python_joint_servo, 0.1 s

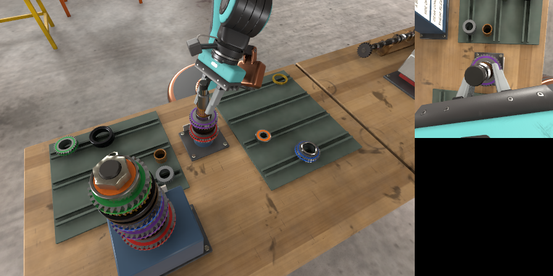R joints 19 -1 98 -23 67 -123, 648 -291 151, 16 -43 -89, -94 -34 0, 33. Camera 1014 -424 559, -54 21 -82, 34 94 1
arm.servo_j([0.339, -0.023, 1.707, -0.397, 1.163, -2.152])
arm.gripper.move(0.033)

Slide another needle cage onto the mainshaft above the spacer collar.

arm.servo_j([0.338, -0.024, 1.711, -0.397, 1.162, -2.151])
arm.gripper.move(0.049)
